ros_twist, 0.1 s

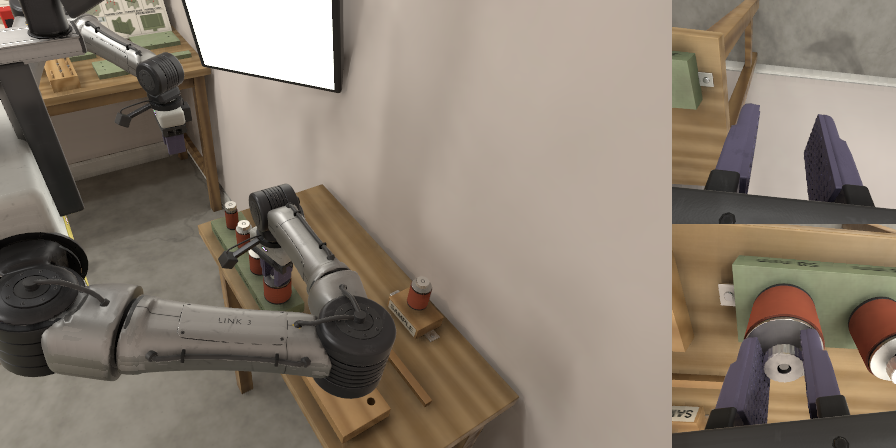R 410 -101 103, 0 0 -100, -25 97 0, 26. L 349 310 189, 0 0 -100, 7 100 0, 35. Base. Camera 131 -699 842, 42 61 -67, 85 -53 6

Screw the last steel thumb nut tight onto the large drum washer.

right_twist: {linear: {x: 0.000, y: 0.000, z: 0.000}, angular: {x: 0.00, y: 0.00, z: -2.07}}
right_gripper: {position: 0.016}
left_twist: {linear: {x: 0.000, y: 0.000, z: 0.000}, angular: {x: 0.00, y: 0.00, z: 0.00}}
left_gripper: {position: 0.035}
cmd_vel: {linear: {x: 0.000, y: 0.000}, angular: {z: 0.00}}
